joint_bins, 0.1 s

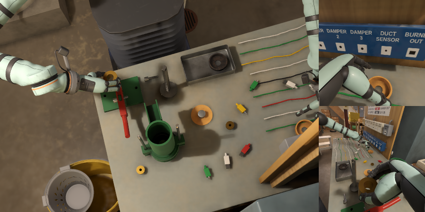R joints 46 76 -37 122 131 -61 28, 382 -142 230, -43 44 -79, 71 71 0, 35, tips 13 16 104, 19 63 105, 6 63 105. L joints 50 66 -64 62 131 -12 17, 638 415 49, 35 -61 -71, -87 -49 0, 55, tips 12 7 104, 12 -85 105, 5 -37 63. Torso joints 244. Base. Camera 879 -22 1303, -33 0 -94, 26 96 -9

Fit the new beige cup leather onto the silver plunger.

128 128 128 128 128 128 128 62 128 128 128 128 128 128 128 128 128 128 128 128 128 128 128 128 172 128 128 128 128 128 128 128 128 128 128 128 128 128
